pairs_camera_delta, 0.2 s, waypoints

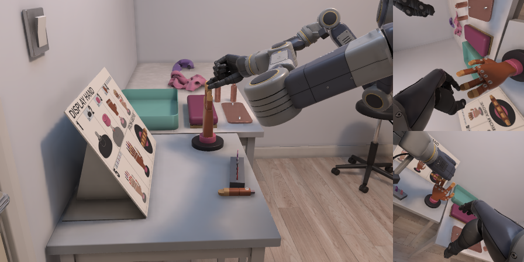R 270 -192 1175, -20 90 39, -98 -22 0, 96, tips 15 -12 123, 21 106 124, 4 106 125, -13 107 122, -28 104 102. L 46 -144 1062, -89 43 13, 7 42 -90, 12, tips 15 -28 124, 15 -67 125, 6 -44 74, -10 -40 66, -22 -39 60. Base. Camera 494, 0 -92 -38

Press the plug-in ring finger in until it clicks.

R: position x=-1 y=+0 z=+1 rotation rx=-0.1 ry=+0.0 rz=-0.1 | L: position x=+0 y=+14 z=+5 rotation rx=-1.9 ry=+0.5 rz=-1.5 grip=+3 thumb thumb_x=+0 thumb_y=+4 thumb_z=+0 index index_x=+2 index_y=+0 index_z=+0 middle middle_x=+0 middle_y=-1 middle_z=+0 ring ring_x=+0 ring_y=+0 ring_z=+0 little little_x=+0 little_y=+0 little_z=-1 | base forward=+0 left=+0 turn_left=+0.0
